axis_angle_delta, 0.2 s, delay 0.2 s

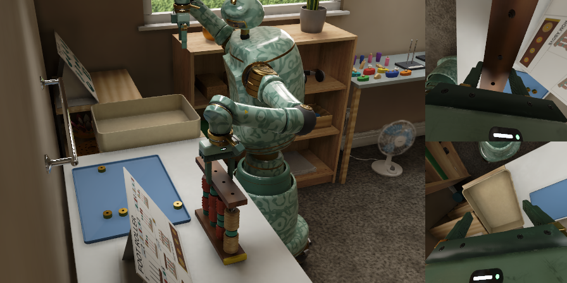R 352 -101 411, 1 -1 -100, -1 100 -1, 110. L 322 640 216, 0 0 -100, 98 21 0, 55. Base. Camera 522 1743 933, -14 -87 -47, -99 16 1

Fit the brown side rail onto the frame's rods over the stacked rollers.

right position: 0.0 0.0 0.0
left position: 0.0 0.0 -1.2; gripper: 4.5
base: 0.0 0.0 0.0
